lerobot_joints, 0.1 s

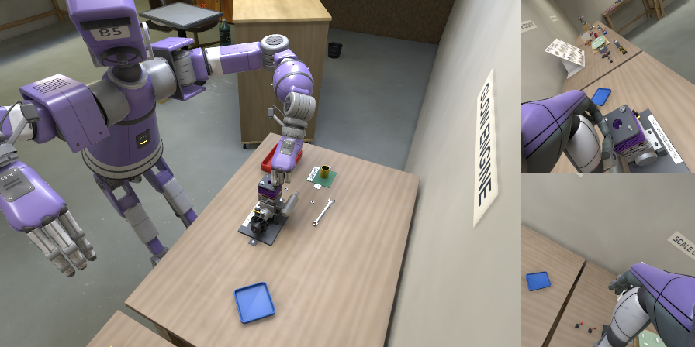R joints 29 113 20 105 105 -71 23, 447 -381 386, 0 0 -100, 100 0 0, 96, tips 15 -12 123, 21 106 124, 4 106 125, -13 107 122. L joints 125 51 -104 99 115 -51 -35, 510 129 157, -1 2 -100, -29 96 2, 0, tips 18 -36 106, 19 -56 108, 6 -43 68, -10 -41 61. Torso joints 443. Base. Camera 876 -425 796, -46 58 -68, 79 61 -1
{"right_j1.pos": 28.6, "right_j2.pos": 112.7, "right_j3.pos": 20.1, "right_j4.pos": 104.9, "right_j5.pos": 105.3, "right_j6.pos": -71.1, "right_j7.pos": 22.8, "right_grip.pos": 100, "right_thumb_x.pos": 14.9, "right_thumb_y.pos": -12.0, "right_thumb_z.pos": 123.1, "right_index_x.pos": 21.1, "right_index_y.pos": 105.6, "right_index_z.pos": 124.2, "right_middle_x.pos": 3.9, "right_middle_y.pos": 106.3, "right_middle_z.pos": 125.3, "right_ring_x.pos": -12.5, "right_ring_y.pos": 106.7, "right_ring_z.pos": 121.6, "left_j1.pos": 124.5, "left_j2.pos": 51.1, "left_j3.pos": -104.3, "left_j4.pos": 98.6, "left_j5.pos": 115.0, "left_j6.pos": -51.3, "left_j7.pos": -34.6, "left_grip.pos": 0, "left_thumb_x.pos": 17.6, "left_thumb_y.pos": -35.9, "left_thumb_z.pos": 105.6, "left_index_x.pos": 18.9, "left_index_y.pos": -56.5, "left_index_z.pos": 108.2, "left_middle_x.pos": 6.1, "left_middle_y.pos": -43.2, "left_middle_z.pos": 67.9, "left_ring_x.pos": -9.9, "left_ring_y.pos": -41.3, "left_ring_z.pos": 60.5, "t1.pos": 443.1, "forward.pos": 0.0, "left.pos": 0.0, "turn_left.pos": 0.0}

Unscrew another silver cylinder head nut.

{"right_j1.pos": 28.6, "right_j2.pos": 112.9, "right_j3.pos": 20.2, "right_j4.pos": 104.8, "right_j5.pos": 105.4, "right_j6.pos": -71.2, "right_j7.pos": 22.7, "right_grip.pos": 100, "right_thumb_x.pos": 14.9, "right_thumb_y.pos": -12.0, "right_thumb_z.pos": 123.1, "right_index_x.pos": 21.1, "right_index_y.pos": 105.6, "right_index_z.pos": 124.3, "right_middle_x.pos": 3.9, "right_middle_y.pos": 106.3, "right_middle_z.pos": 125.3, "right_ring_x.pos": -12.6, "right_ring_y.pos": 106.7, "right_ring_z.pos": 121.6, "left_j1.pos": 133.0, "left_j2.pos": 52.9, "left_j3.pos": -114.6, "left_j4.pos": 107.9, "left_j5.pos": 98.7, "left_j6.pos": -40.9, "left_j7.pos": -1.8, "left_grip.pos": 0, "left_thumb_x.pos": 18.6, "left_thumb_y.pos": -42.9, "left_thumb_z.pos": 102.6, "left_index_x.pos": 20.0, "left_index_y.pos": -48.7, "left_index_z.pos": 103.3, "left_middle_x.pos": 6.1, "left_middle_y.pos": -44.2, "left_middle_z.pos": 66.7, "left_ring_x.pos": -9.9, "left_ring_y.pos": -42.3, "left_ring_z.pos": 58.5, "t1.pos": 441.9, "forward.pos": 0.0, "left.pos": 0.2, "turn_left.pos": 0.0}
